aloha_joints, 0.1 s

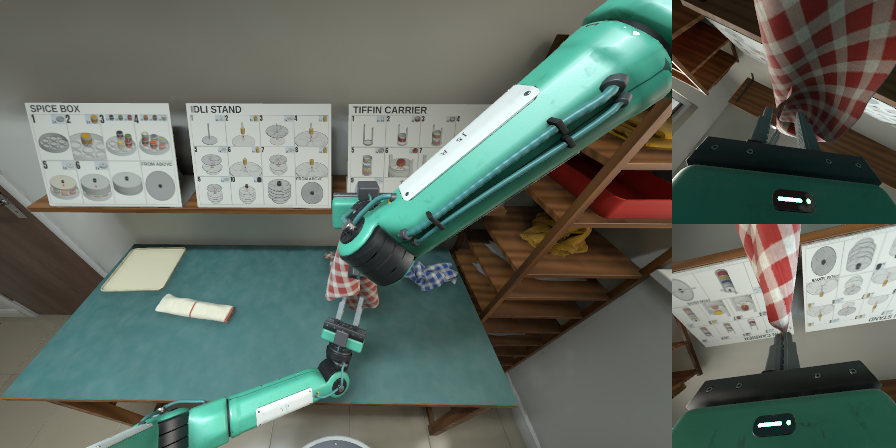R joints 140 9 -129 135 42 -83 139, 536 -51 1358, 97 -1 -25, 1 100 -1, 2. L joints 17 15 -73 84 -123 -70 131, 482 -46 1041, 72 -27 64, 35 94 0, 34. Torso joints 830. Base. Head 0 42. Camera 138 0 1627, 74 0 -67, 0 -100 0
[0.291, 0.258, -1.277, 1.471, -2.141, -1.215, 2.278, 0.30, 2.436, 0.162, -2.251, 2.365, 0.728, -1.456, 2.418, 0.02, 0.830, 0.000, 0.000, 0.000, 0.000, 0.733]

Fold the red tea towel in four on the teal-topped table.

[0.307, 0.250, -1.266, 1.477, -2.125, -1.191, 2.269, 0.30, 2.436, 0.161, -2.252, 2.365, 0.728, -1.455, 2.418, 0.00, 0.830, 0.000, 0.000, 0.000, 0.000, 0.733]
